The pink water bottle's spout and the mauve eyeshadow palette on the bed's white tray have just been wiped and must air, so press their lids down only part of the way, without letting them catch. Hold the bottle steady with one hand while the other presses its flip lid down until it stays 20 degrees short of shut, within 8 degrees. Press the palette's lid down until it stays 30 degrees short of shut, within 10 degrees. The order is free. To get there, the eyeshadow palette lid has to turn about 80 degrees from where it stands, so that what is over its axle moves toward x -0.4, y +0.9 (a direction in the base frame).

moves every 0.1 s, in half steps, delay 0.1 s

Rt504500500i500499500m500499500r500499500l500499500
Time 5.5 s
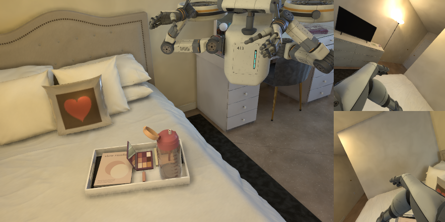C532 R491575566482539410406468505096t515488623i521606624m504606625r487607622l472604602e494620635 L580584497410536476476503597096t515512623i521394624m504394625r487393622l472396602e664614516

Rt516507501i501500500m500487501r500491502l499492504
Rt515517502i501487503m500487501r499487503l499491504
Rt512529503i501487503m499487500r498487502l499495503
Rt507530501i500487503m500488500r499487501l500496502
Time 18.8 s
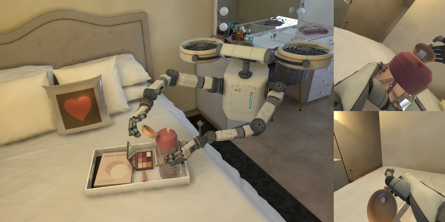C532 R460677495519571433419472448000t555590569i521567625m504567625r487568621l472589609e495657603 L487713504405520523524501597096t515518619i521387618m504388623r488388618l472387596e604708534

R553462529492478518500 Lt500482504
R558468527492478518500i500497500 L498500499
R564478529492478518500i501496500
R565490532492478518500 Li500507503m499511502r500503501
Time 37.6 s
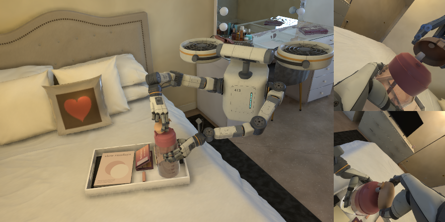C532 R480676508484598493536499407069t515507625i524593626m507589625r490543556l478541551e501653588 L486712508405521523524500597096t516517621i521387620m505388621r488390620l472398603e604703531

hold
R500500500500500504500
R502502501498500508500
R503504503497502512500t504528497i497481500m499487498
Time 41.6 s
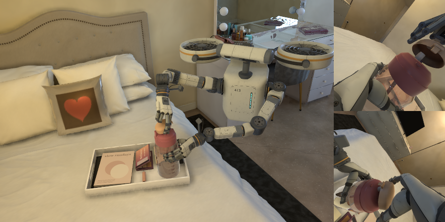C532 R481677509465593486536500407096t515488623i524605625m506606625r490540566l478539560e497654598 L487713508405521523523500597096t515517621i521387620m504388621r487389620l472397603e604703531

R519448507
R521438507
R520432509
R518434508
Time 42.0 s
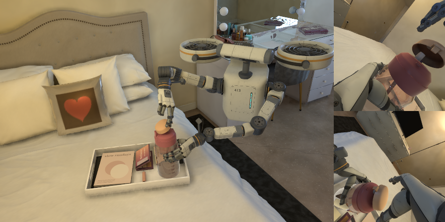C532 R485667510465593486536499407096t515488623i524605625m506606625r490540566l478539560e500649597 L487713508405521523523500597096t515517621i521387620m504388621r487389620l472397603e604703531

R517442506
R514452504
R507472503
hold
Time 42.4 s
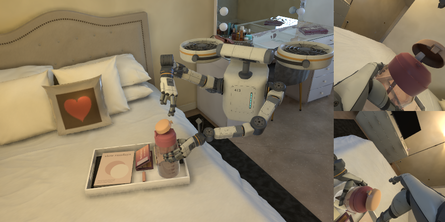C532 R489653512465593486536499407096t515488623i524605625m506606625r490540566l478539560e505643595 L487713508405521523523500597096t515517621i521387620m504388621r487389620l472397603e604703531

hold
hold
hold
hold
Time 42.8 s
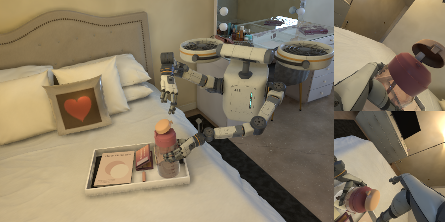C532 R489653512465593486536499407096t515488623i524605625m506606625r490540566l478539560e505643595 L487713508405521523523500597096t515517621i521387620m504388621r487389620l472397603e604703531

R501502498
hold
hold
hold
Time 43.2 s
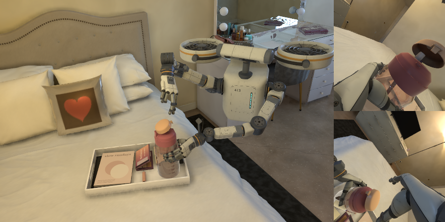C532 R489653512465593486536499407096t515488623i524605625m506606625r490540566l478539560e505643595 L487713508405521523523500597096t515517621i521387620m504388621r487389620l472397603e604703531

Lt498487503i500505502m500503500r500503501l501503502
Lt501500500i500500501m500500501r500500501l500499500
Lt500502499i500498499m500498499r500498499l500499499
Lt499505497i500497498m500496497r500497498l500498499
Lt498507495i500494494m500492493r500490492l499488491
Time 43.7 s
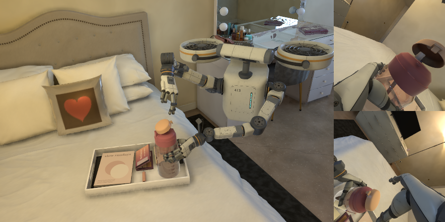C532 R489653512465593486536499407096t515488623i524605625m506606625r490540566l478539560e505643595 L487713508405521523523500597096t516520619i521384618m504386620r487387619l472396602e604703531

Lt503517486i500486488m500489491r500481485l498480482
Lt504517482m500489492r500486488l498484485
Lt499508490i500493494m500490493r500492492
Lt497501498m500494496r500497497
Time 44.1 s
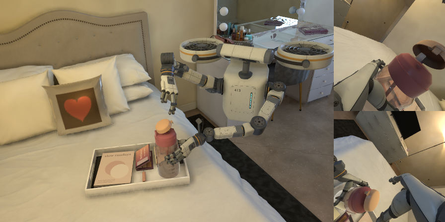C532 R489653512465593486536499407096t515488623i524605625m506606625r490540566l478539560e505643595 L487713507405521523523500597096t517536606i521371607m504374611r487371606l470379588e604703531

Ll499497496
hold
hold
hold
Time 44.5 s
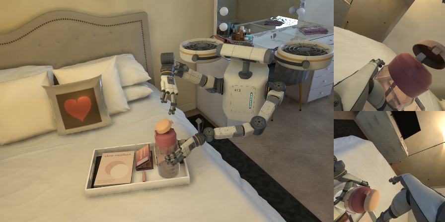C532 R489653512465593486536499407096t515488623i524605625m506606625r490540566l478539560e505643595 L487713507405521523523500597096t515536606i521370607m504370608r487369604l470376585e604703531

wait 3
L510500498
L527500495
L545498488
L558494485
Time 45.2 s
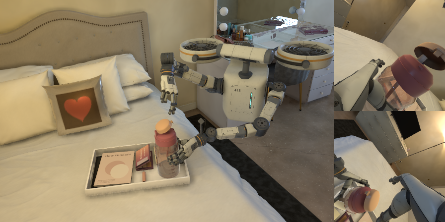C532 R489653512465593486536499407096t515488623i524605625m506606625r490540566l478539560e505643595 L492712506405521523523500597096t515536606i521370607m504370608r487369604l470376585e610705528

L567490484e568500463
L567486484e569492465
L565482484e567488469
L563476483
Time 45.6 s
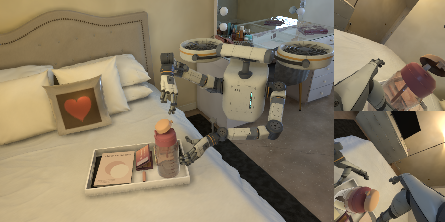C532 R489653512465593486536499407096t515488623i524605625m506606625r490540566l478539560e504643595 L505710503405521522523500597096t515536606i521370607m504370608r487369604l470376585e621704522

L552476487
L543476489
L528482491
L512492497
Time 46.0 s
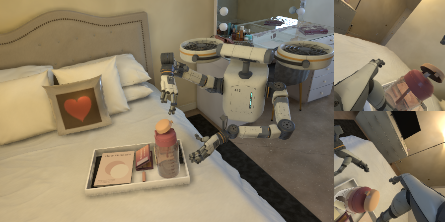C532 R489653512465593486536499407096t515488623i524605625m506606625r490540566l478539560e504643595 L517704500405521522523500597096t515536606i521370607m504370608r487369604l470376585e634701517

L502498501
hold
hold
hold
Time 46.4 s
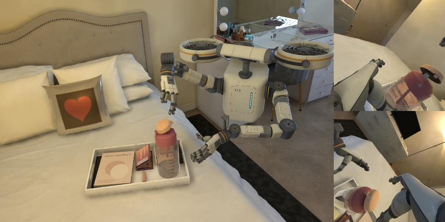C532 R489653512465593486536499407096t515488623i524605625m506606625r490540566l478539560e504643595 L517704500405521523523500597096t515536606i521370607m504370608r487369604l469376585e635701517

hold
hold
hold
hold
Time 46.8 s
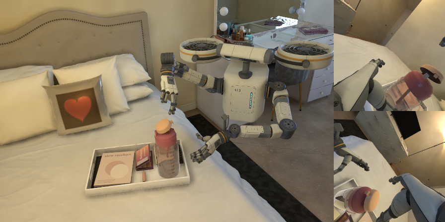C532 R489653512465593486536499407096t515488623i524605625m506606625r490540566l478539560e504643595 L517704500405521523523500597096t515536606i521370607m504370608r487369604l469376584e635701517

hold
hold
hold
hold
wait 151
done
